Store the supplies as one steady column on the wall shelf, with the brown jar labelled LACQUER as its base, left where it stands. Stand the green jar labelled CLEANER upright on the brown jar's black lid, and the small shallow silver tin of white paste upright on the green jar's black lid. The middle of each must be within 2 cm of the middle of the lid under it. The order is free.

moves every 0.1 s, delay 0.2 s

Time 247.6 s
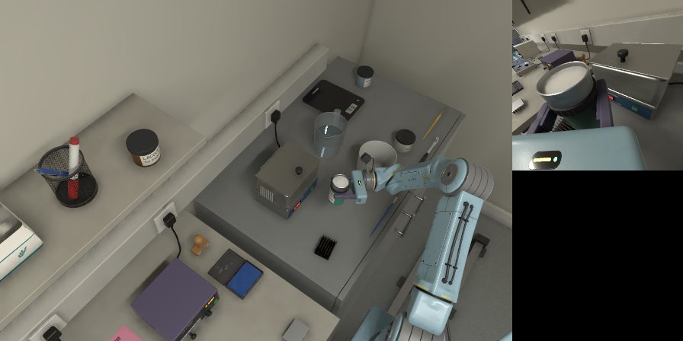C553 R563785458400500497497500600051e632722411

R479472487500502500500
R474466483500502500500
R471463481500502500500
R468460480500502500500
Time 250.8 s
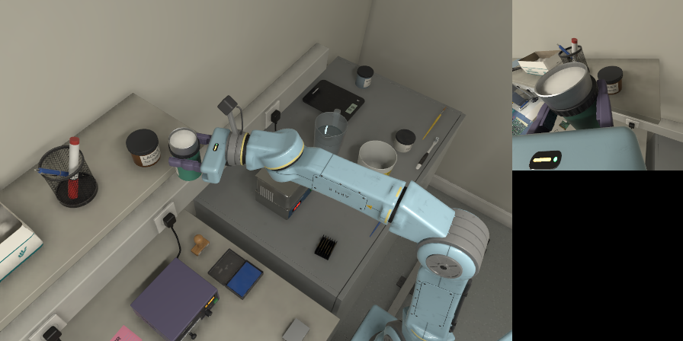C553 R466658394402500522522500598051e585668341

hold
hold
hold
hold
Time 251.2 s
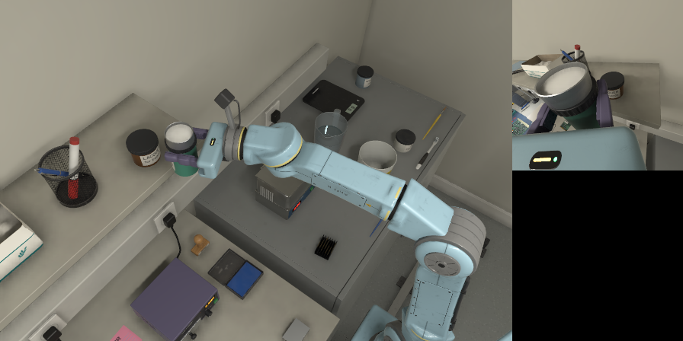C553 R465655394402500522522500598051e584668342

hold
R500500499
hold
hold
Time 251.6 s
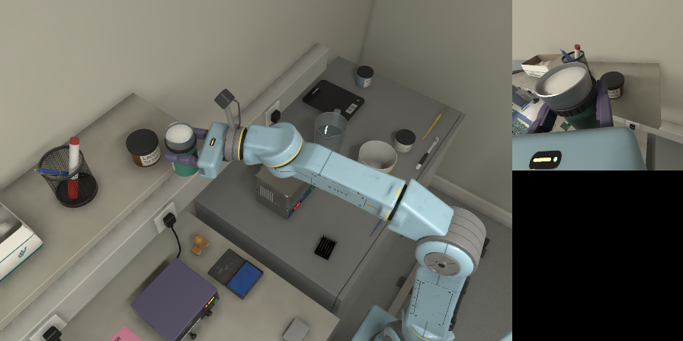C553 R465655394402500522522500598051e584668342

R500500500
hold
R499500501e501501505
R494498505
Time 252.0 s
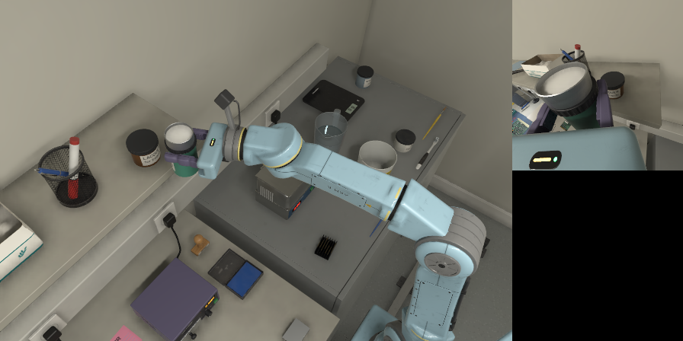C553 R465655394402500522522500598051e584668342

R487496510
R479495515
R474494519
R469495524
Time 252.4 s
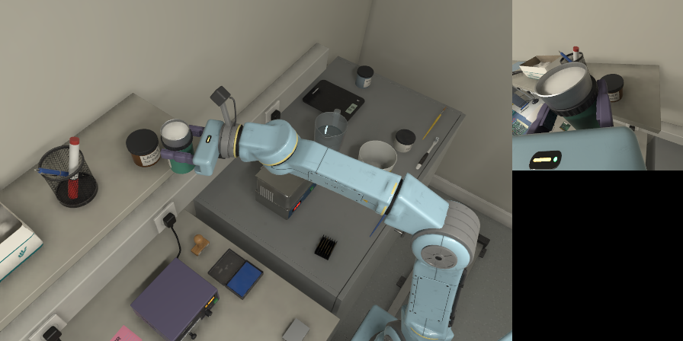C553 R462655396402500522522500598051e583669347

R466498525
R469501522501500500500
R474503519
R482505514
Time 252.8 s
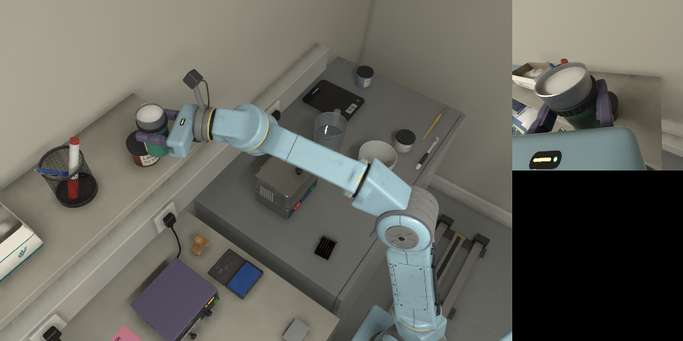C553 R449653405402501522522501598051e569675359

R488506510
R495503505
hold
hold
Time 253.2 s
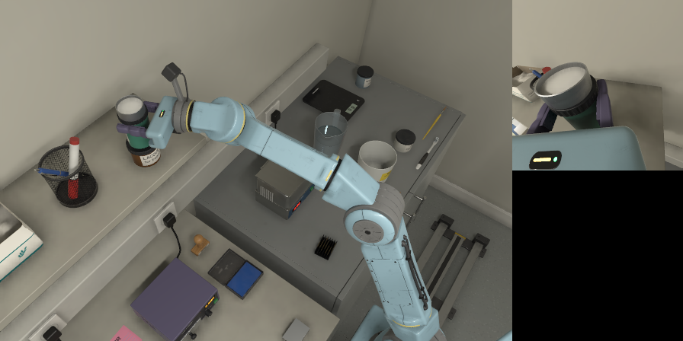C553 R440655412402500522522500598051e558680364

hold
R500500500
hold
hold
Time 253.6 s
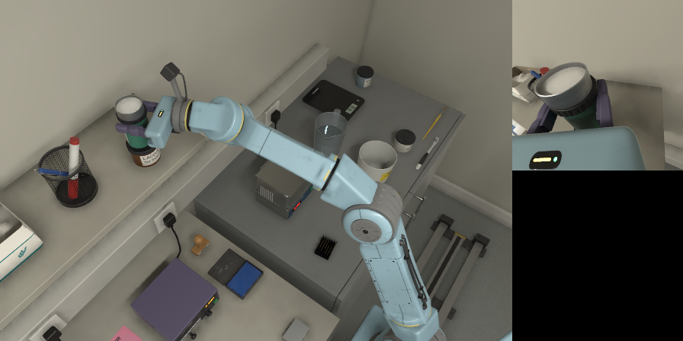C553 R440655412402500522522500598051e558681365

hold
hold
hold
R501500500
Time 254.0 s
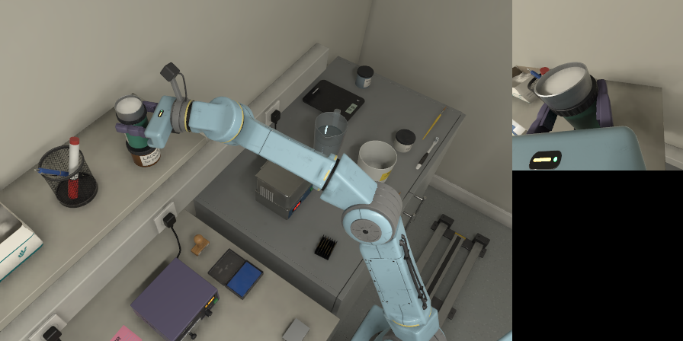C553 R440655412402500522522500598051e558681365

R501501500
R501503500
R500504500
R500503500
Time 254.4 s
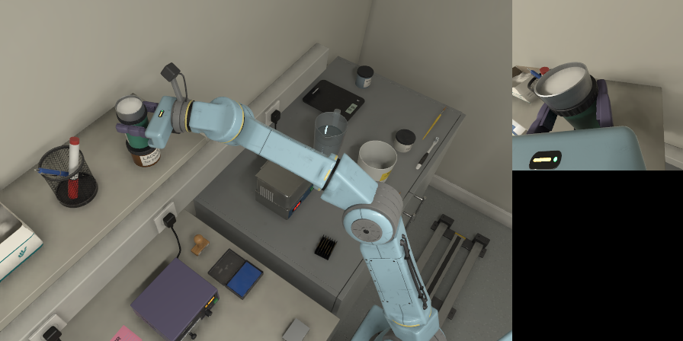C553 R440655412402500522522500598051e558680365

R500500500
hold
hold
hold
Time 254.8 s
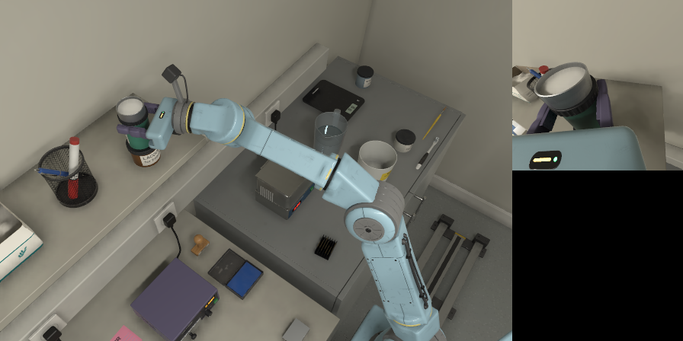C553 R440656412402500522522500598051e559680365

hold
hold
R500500500500500500521
hold
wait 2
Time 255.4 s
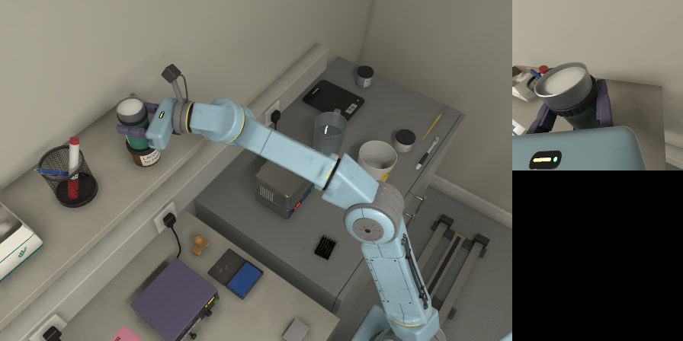C553 R440656412402500522522500598055e559680365

R501500501
R503500504
R509499505
R519499502
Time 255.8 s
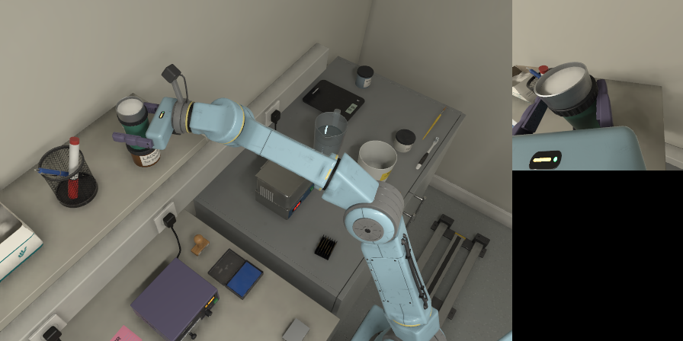C553 R440656412402500522522500598072e559680365

R530499496
R540499491e539482482
R542500490e537482474
R535500490e528486475
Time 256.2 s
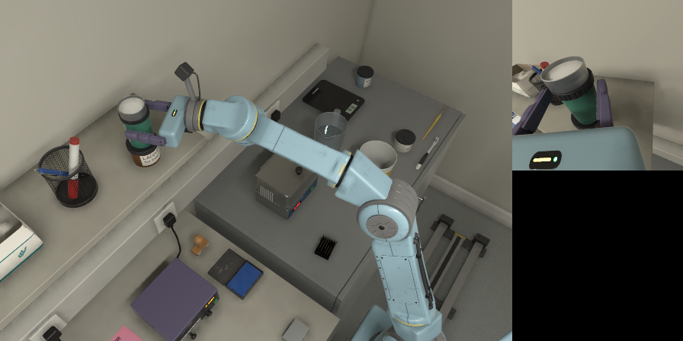C553 R448656413402500522522500598072e567677364

R524501494
R511501498
hold
hold
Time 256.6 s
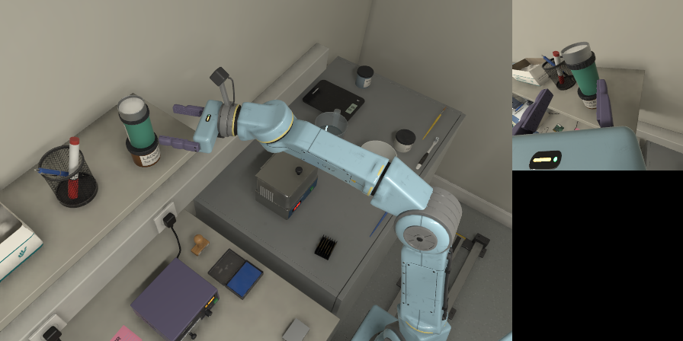C553 R463656409402500522522500598072e580671355

hold
hold
hold
hold
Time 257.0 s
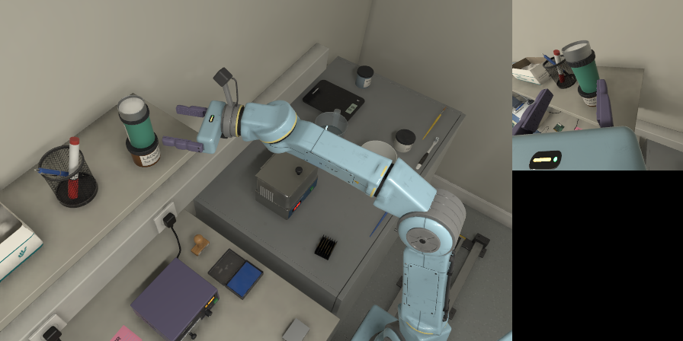C553 R464656409402500522522500598072e580671354

hold
hold
hold
hold
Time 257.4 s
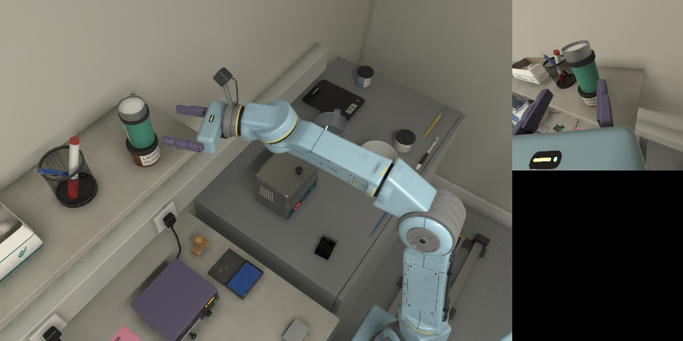C553 R464656409402500522522500598072e580671354

done
